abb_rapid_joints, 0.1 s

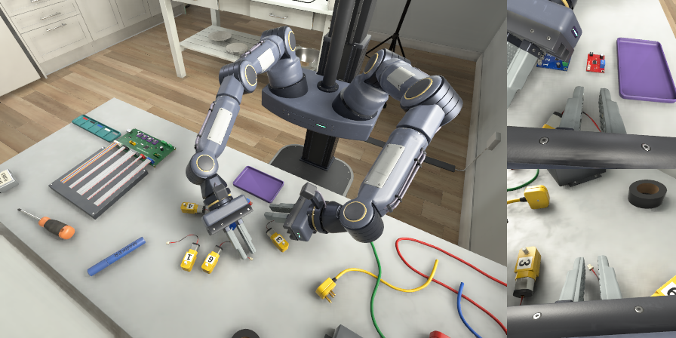R joints -9 88 6 20 35 49 99, 769 101 23, 36 79 -50, 91 -41 0, 15. L joints 16 67 19 48 22 72 75, 653 105 39, 2 -85 -53, -100 -2 0, 18. Torso joints 425. Camera 989 257 610, -57 -35 -74, -52 85 -1
T_ROB_R: MoveAbsJ [-8.5,87.7,5.6,20.1,35.5,48.8,98.8], vmax, fine, tool0;
T_ROB_R: g_MoveTo 14.7;
T_ROB_L: MoveAbsJ [16.3,66.8,19.0,47.8,21.5,72.5,75.4], vmax, fine, tool0;
T_ROB_L: g_MoveTo 17.6;
Set_torso [425.5];

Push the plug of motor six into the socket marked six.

T_ROB_R: MoveAbsJ [-9.0,90.5,5.1,15.2,35.0,50.8,100.1], vmax, fine, tool0;
